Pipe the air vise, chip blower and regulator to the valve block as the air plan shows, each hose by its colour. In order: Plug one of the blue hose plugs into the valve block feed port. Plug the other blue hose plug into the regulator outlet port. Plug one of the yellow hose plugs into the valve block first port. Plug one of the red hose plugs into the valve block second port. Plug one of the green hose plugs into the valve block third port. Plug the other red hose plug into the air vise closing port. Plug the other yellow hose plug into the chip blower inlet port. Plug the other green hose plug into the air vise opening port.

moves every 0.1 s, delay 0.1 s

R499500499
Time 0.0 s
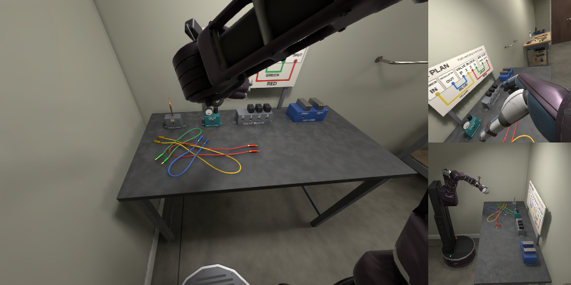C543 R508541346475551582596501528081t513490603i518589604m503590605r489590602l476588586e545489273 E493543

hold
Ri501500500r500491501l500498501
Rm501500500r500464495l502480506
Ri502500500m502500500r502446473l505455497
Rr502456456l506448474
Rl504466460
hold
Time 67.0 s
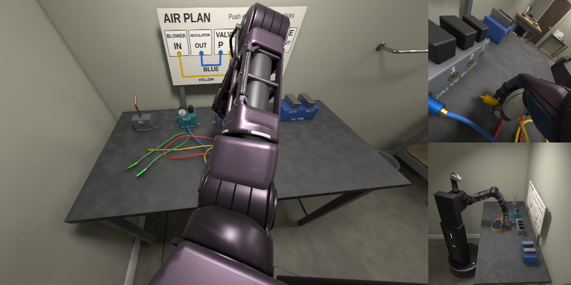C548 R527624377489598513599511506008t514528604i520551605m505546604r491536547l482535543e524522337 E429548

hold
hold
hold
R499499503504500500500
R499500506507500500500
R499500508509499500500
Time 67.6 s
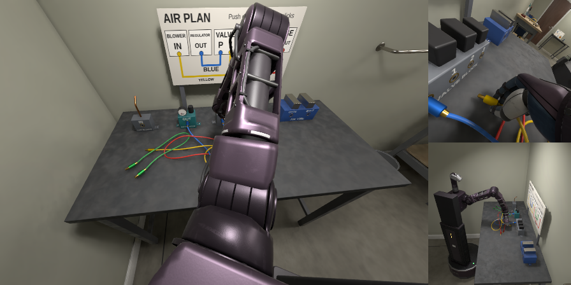C548 R527624378489598518599510507008t514528604i520551605m505546604r491536547l482535543e523522337 E429548

R499500509509499501500
R499500509509499501500
R499500509509499501500
R498500508509499501500
R498500509509500501500
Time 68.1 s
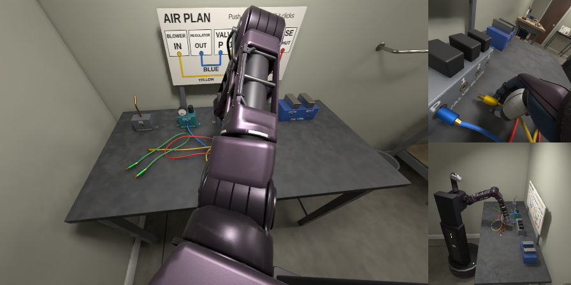C548 R526624384487594533599510510008t514528604i520551605m505546604r491536547l482535543e522523338 E429548

R499500509509500501500
R499501509509499501500
R499501507507499500500
R499500506505500500500
R499499506
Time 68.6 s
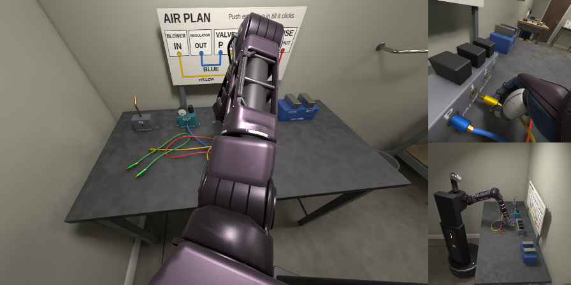C548 R526625389486588545599510511008t514528604i520551605m505546604r491536547l482535543e523526339 E429548

R499499506
R499499505
R499499504
hold
R500500501
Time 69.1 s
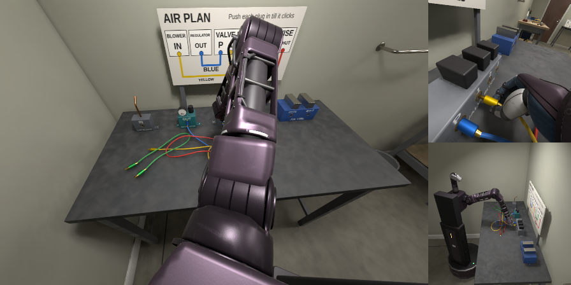C548 R525625392486588545599510511008t514528604i520551605m505546604r491536547l482535543e523527339 E429548

R500500500
hold
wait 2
R499499501t501520493i498489497m500493497
R499499502t501521492i498488496m500492496
R498499504
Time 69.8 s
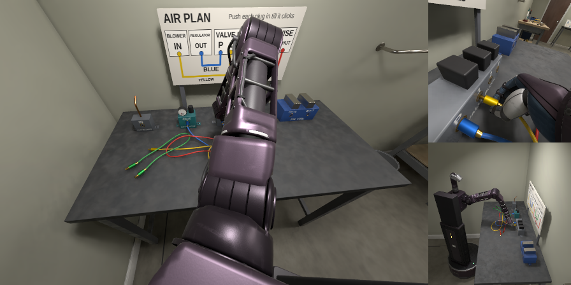C548 R525625392486588545599510511008t514528604i519551606m505546604r491536547l482535543e523527339 E429548

R498500506
R497500507
R497500508
hold
R498499504501499500500
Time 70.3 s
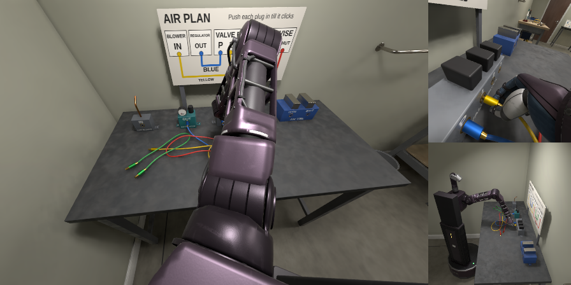C548 R525625394486588545599510511008t513528604i519550606m505545604r491536547l482535543e523528340 E429548

hold
hold
R499499501
R500499499t501515495i499492497m500497498r500499501l500500501
Rt500503498i500501499m500506500r500499503l500499502
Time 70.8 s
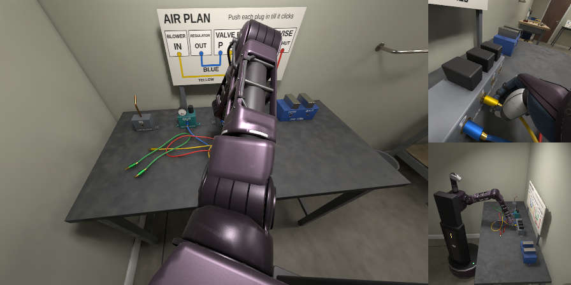C548 R525625394486588545599510512008t514528605i519551606m505545604r491536547l482535543e523528340 E429548

R500499500500500500500t499494500i501506500m500511501r500498507l501498506
R500499500497500500500t499493500i501507500m500512501l500499504
R500499500494501499500t499493500m500509501e495500501
R500498500493501499500m500503500r500499502l500500501
R499498500492501499500t500499500r500500501l500500501
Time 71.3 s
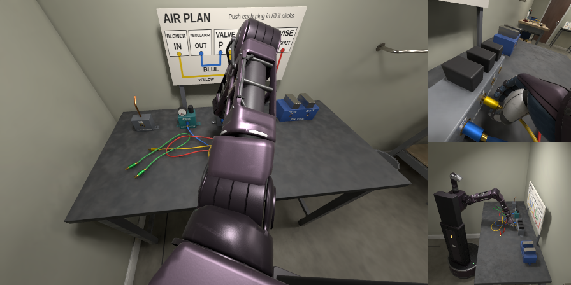C548 R525625394487591540599510510025t513520604i520558605m505558605r491534554l482533548e522527339 E429548

R499498500492501499500r500500501
R499499500491501500500t500501500i500499500r500500501l500500501
R500499500491501500500
R500499500491502500500
R500499500492502499500l501500501
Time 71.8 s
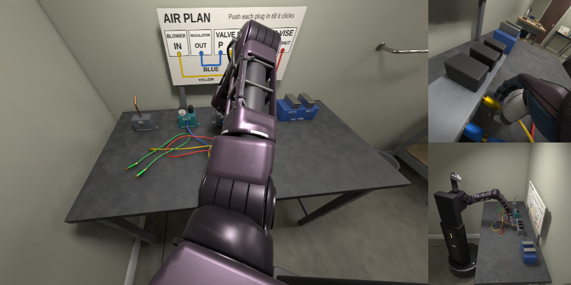C548 R525624394488596525599511506025t513521604i520557605m505558605r491534556l482533549e523529340 E429548

R499499500492501499500
R499499500492501499500
R500499499493501500500
hold
R500499499
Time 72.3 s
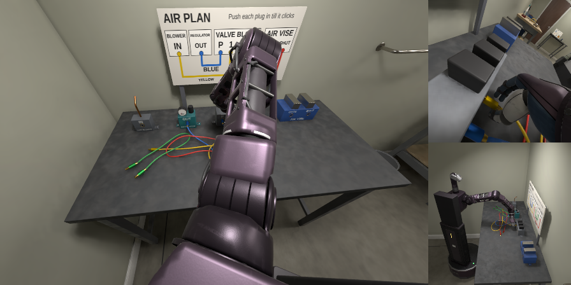C548 R525624394489598514599511503024t513521604i520557605m505558605r492534556l482533550e525532341 E429548

hold
Rt500504500i500494500m500496500
hold
Rt500504500i500494500m500496500
Rt500499500i499494500m500495500
Ri500494500
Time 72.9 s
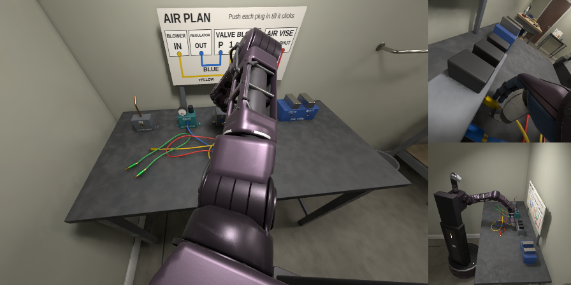C548 R525624394489598514599511503016t513523605i520550606m505553605r492534556l482533550e525532341 E429548

Ri500494500m500495500
Ri500498499m500495500
Rm500495500
Rm500495500
Rm500495500
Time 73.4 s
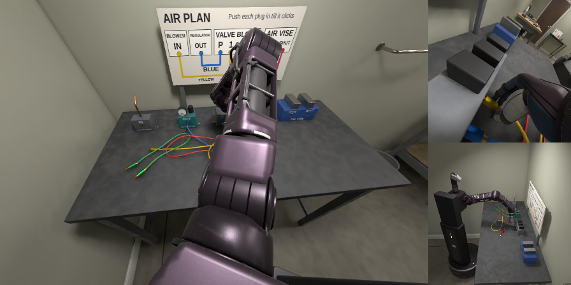C548 R525624394489598514599510503013t513521604i520548605m505546605r492534556l482533550e525532341 E429548

Rt500506499i499497499m500499499
Rt501512497i499494498m500497497r500500498l500500498
Rt501517495i498492497m499495496
Rt501513497i499493498r500500497
Rm499496498l501500498
Rm500495498r500500498
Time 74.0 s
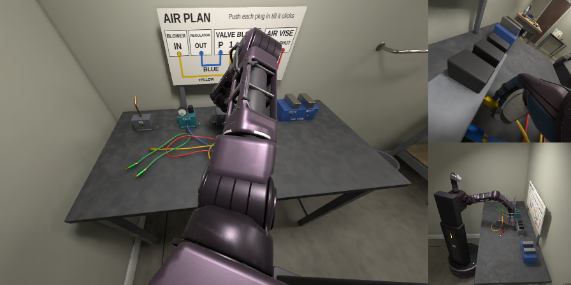C548 R525624394489598514599511503010t512524604i521547606m505545604r492534553l482533547e525532341 E429548

Rt501513497r500500498l501500498
hold
Rt501514496i498492497r500500498l500500498
Rt502517495i497490497m499493497r500500498
R498500501t503525490i496486494m499489494r500500498l500500498
R497500503t503529488i496484493m499487493r500501498l500501499
R497500505t504531486i497483492m499486492l500501499
R496500507t505534484i498481491m498484491l500501499
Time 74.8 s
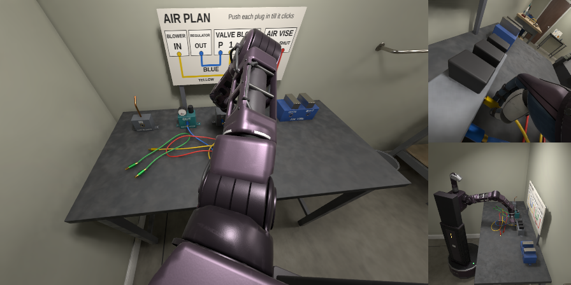C548 R525624395489598514599510503008t511525604i517547606m505544605r492534549l482534544e524533342 E429548

R495500508t506537480i498478489m499482489r500501499
R495500509t507538479i498477489m499481488l500501499
R494500511t507539478m498480487
R494501512i495476488r500501499
hold
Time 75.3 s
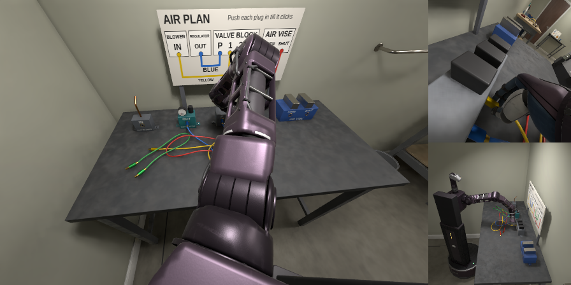C548 R524624396490599513599510502007t510527604i520548606m505545606r492535548l482535543e524536343 E429548

R494500511
Ri494475488m498478487
hold
hold
R497501506t507535482i494476489m498479488
R500500503t506533484i494478490m498480489
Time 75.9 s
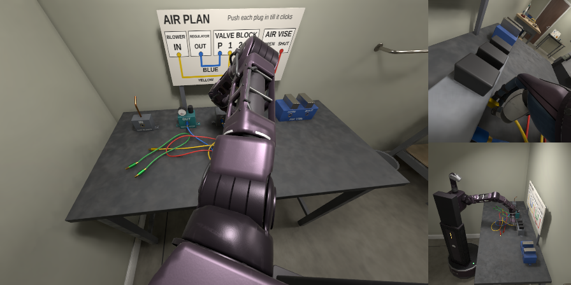C548 R524624397490599513599510502007t510527604i521548607m505545606r492536547l482535543e524536343 E429548

R500500500t506532486i494479491m498482490
R499500497t505532486m498482490
R499500496t505531487i494481492
Ri494481492m497483491
R498501497t503523491i495489495m498491494r500500501l500500501
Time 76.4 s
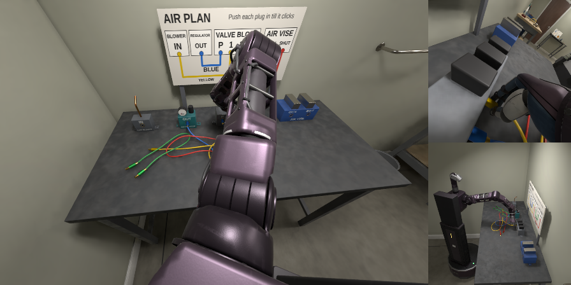C548 R526624395489598514599510503007t512525605i523546607m506544606r492536547l482535543e525532341 E429548

R498501496t501507498i498501499m499505498r500499503l500499503
Rt500495499i500513499m500516499r500498507l501497505
R500499494t500493500i499514499m501516499r500499504l501498506
R501491491t499492500i499513498l500499504
R501482488502499500500i499505499m500505500r500500502
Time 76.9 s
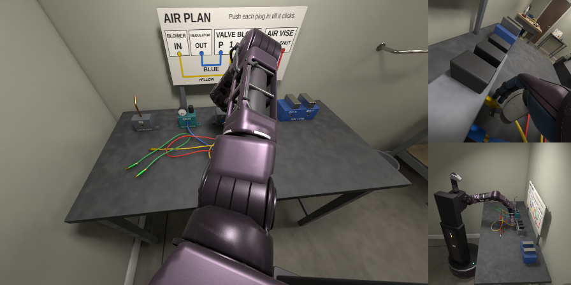C548 R526624393489598514599510503025t513521604i520558606m505558605r492534553l482533548e525530340 E429548

R501480483508498500500t500499500m500501500l500500501
R501483479514497500500i500498500m500499500
R502486476517496501500r500500502
R502488476517496502500
R502490477515497502500
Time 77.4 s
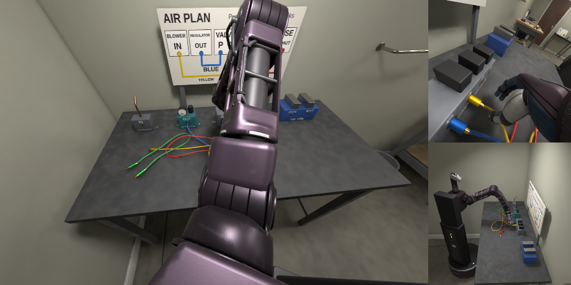C548 R526615385487594533599510511029t513518604i520560605m505560605r492534555l482533550e520515333 E429548

R501491479514497502500
R501493484512498502500e508494494
R500494489509498502500
hold
hold
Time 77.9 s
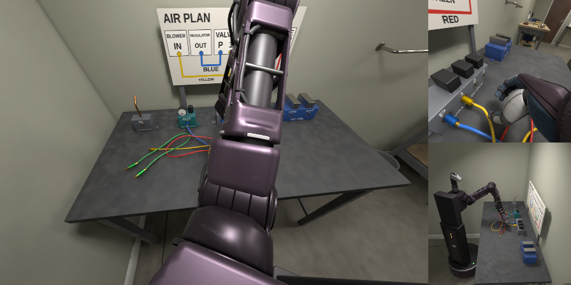C548 R527611378482585550598510517029t513519604i520560605m505560605r492534556l482533550e523511330 E429548

hold
R499500499
hold
hold
hold
R500500498500504500500t500497500i500503500m500503500
